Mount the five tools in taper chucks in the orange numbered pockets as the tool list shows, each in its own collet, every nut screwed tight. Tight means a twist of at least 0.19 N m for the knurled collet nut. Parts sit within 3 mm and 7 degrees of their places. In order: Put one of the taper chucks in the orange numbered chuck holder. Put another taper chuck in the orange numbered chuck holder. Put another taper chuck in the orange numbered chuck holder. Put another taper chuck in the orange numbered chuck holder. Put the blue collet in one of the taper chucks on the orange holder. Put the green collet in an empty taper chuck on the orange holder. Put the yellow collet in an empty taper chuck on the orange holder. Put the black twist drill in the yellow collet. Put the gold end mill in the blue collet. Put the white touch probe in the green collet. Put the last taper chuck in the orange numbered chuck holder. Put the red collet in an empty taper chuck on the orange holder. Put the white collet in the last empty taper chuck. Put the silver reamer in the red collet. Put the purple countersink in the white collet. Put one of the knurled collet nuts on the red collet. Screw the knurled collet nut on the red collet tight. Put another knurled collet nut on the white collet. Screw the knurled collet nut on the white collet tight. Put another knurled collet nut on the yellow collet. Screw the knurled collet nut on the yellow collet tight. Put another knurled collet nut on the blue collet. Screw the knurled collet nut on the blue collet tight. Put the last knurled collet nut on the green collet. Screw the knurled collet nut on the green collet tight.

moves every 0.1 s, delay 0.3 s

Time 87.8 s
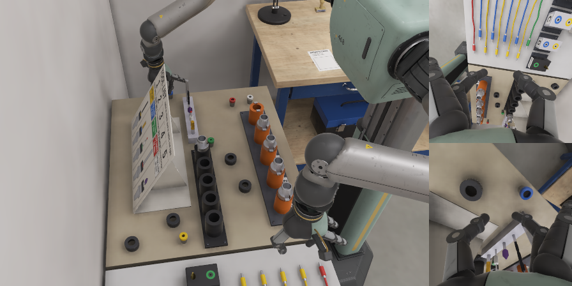C548 R452754544509600503562492578040t500470645i523602629m500528646r477603629e511645552 L547704356500600500403500477047t500533645i523398629m500469646r477398629e614619330

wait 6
R504499510501507501500
R506498521501514502500
R508499531502520502500
R508499534502523502500
R507499527502518502500
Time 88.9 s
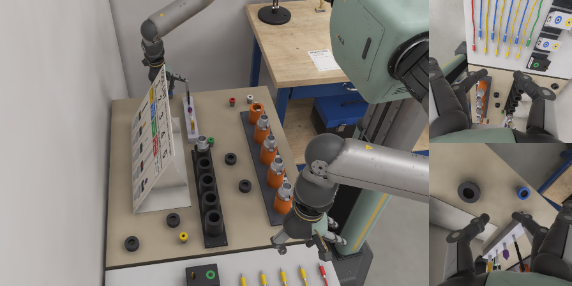C548 R453754547508600503568492573040t500470645i523602629m500528646r477603629e511645554 L547704355500600500403500477047t500533645i523398629m500469646r477398629e614619330

R505499518501512501500
R503499508501506500500
hold
hold
hold
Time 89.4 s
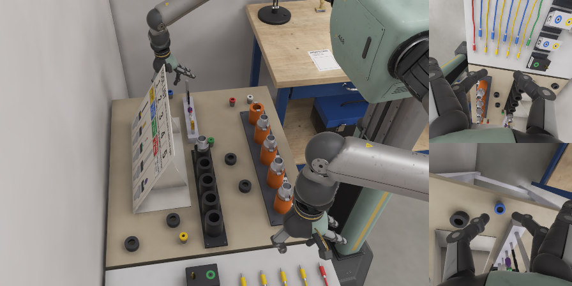C548 R456754560506600503587493548040t500470645i523602629m500528646r477603629e515645566 L548704356500600500403500477047t500533645i523398629m500469646r477398629e614619330

hold
hold
hold
hold
R502505500
R503512500t500501500m500499500
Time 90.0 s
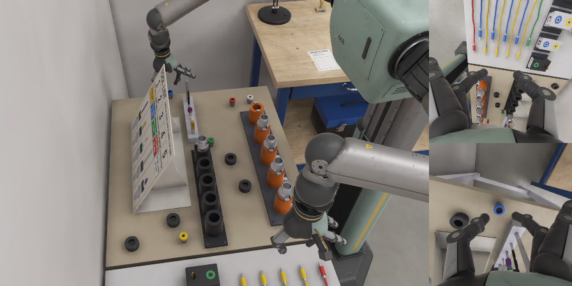C548 R456754560507600504587492548040t500470645i523602629m500528646r477603629e515645566 L548704356500600500403500477047t500533645i523398629m500469646r477398629e614619330

R503516500
R502517500t500504499i500499501m500494499r500499501
R501513500t500501500i500500499m500499500r500500499
R501508501t500504500m500497500
R502503500t500506501i500501499m500495501r500501499
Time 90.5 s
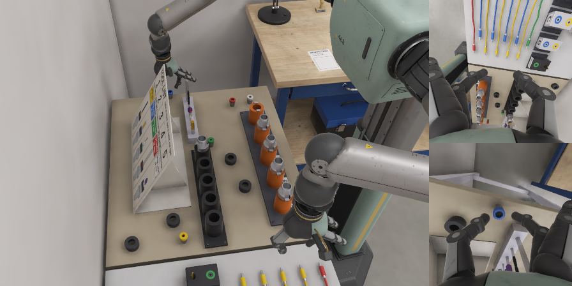C548 R456759560507600504587492548039t500471645i523602629m500528646r477603629e515648564 L547704356500600500403500477047t500533645i523398629m500469646r477398629e614619330

R503501500t500510500m500491500
Rt500512500m500489500
Rt500503499i500502498m500495499r500502498
Rt500507497i500499501m500489496r500499501
Rt500511495i500496503m500482492r500496504
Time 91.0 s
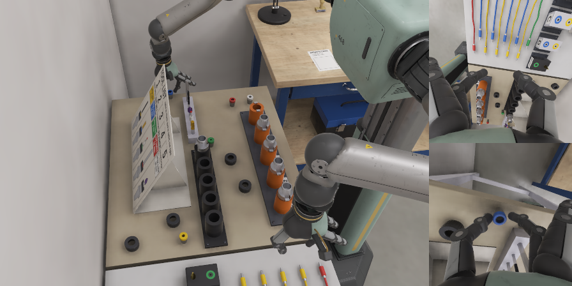C548 R456763560507600504587492548022t500480645i523601631m500519647r477601631e515651562 L548704356500600500403500477047t500533645i523398629m500469646r477398629e614619330

Ri500493505m500482492r500493505
Rt500512496i500493506m500482493r500493506
Ri500493505r500493505
Ri500493504r500493504
R501497500i500493504r500493504
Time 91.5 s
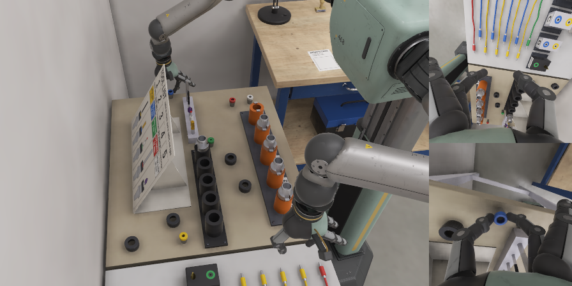C548 R456763560507600504587492548019t500481644i523595635m500517646r477595635e515651562 L547704356500600500403500477047t500533645i523398629m500469646r477398629e614619330

R501487500i500493504r500494504
R501476500i500493504r500493504
R501467501i500493504
R502463501r500498501
R501462500r500498501
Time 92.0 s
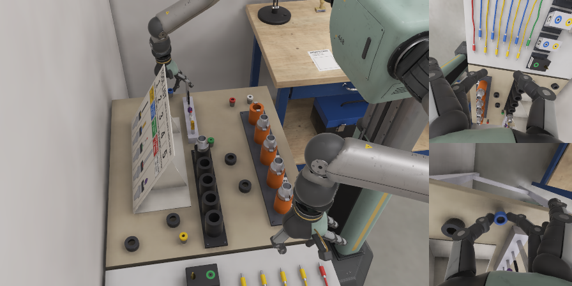C548 R456758560507600504587492548019t500481644i523584642m500517646r477585642e515647564 L547704356500600500403500477047t500533645i523398629m500469646r477398629e614619330

R501462500
R502462499
R505462497
R515467491
R527474484e511481518
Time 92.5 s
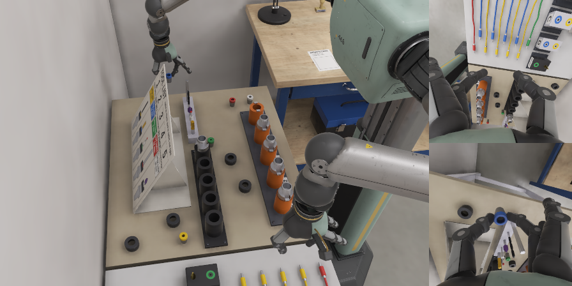C548 R456740560506600504588493548019t500481644i523579645m500517646r477581644e517638571 L547704356500600500403500477047t500533645i523398629m500469646r477398629e614619330

R538480475e513481519
R546483469e514486519
R549485466e511486513
R548487464e507489508
R548489462e503492503
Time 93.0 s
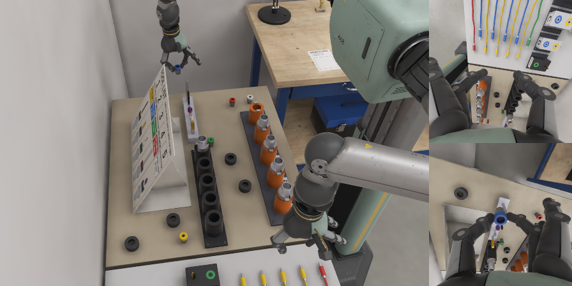C548 R469725551506600504588493548019t500481644i523579645m500517646r477581644e523627581 L547704356500600500403500477047t500533645i523398629m500469646r477398629e614620330

R547490460e498490496
R545491459e493489490
R545492457e488490482
R544494457e485493477
R543495455e482496472
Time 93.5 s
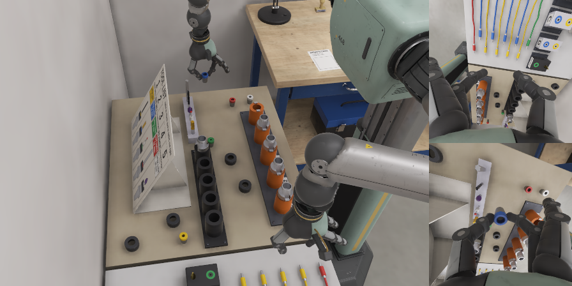C548 R495719530506600504588493548019t500481644i523579645m500517646r477581644e527621585 L547704356500600500403500477047t500533645i523398629m500469646r477398629e614620330

R541497454e479497464
R540498453e478498458
R539500452e478500452
R537501452e480502446
R536503450e483498440
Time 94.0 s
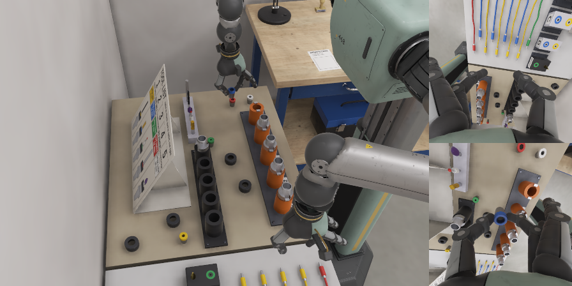C548 R520717502506600504588493548019t500481644i523579645m500517646r477581644e516617566 L547704356500600500403500477047t500533645i523398629m500469646r477398629e614619330

R534504450e489493435
R533505449e494497432
R530506450e499505436
R529508451e502511441
R525508455e506512447
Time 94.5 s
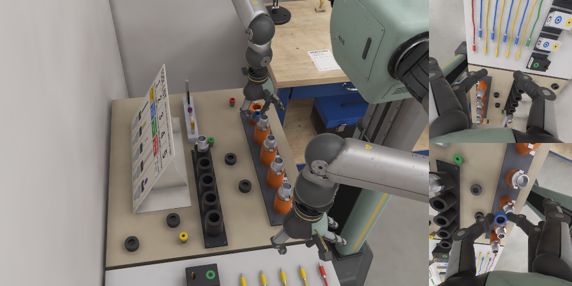C548 R537719477506600504588493548019t500481644i523579645m500517646r477581644e509615539 L547704356500600500403500477047t500533645i523398629m500469646r477398629e614619330

R520508463e507511458
R515509473e507511469
R510511484e505510480
R506512492
R502508498
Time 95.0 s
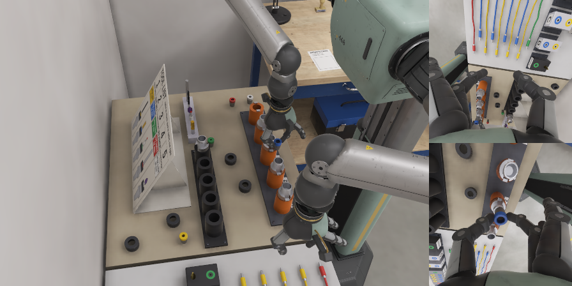C548 R550724452506600505588492548019t500481644i523579645m500517646r477581644e511620507 L548704355500600500403500477047t500533645i523398629m500469646r477398629e614619330

hold
hold
hold
hold
hold
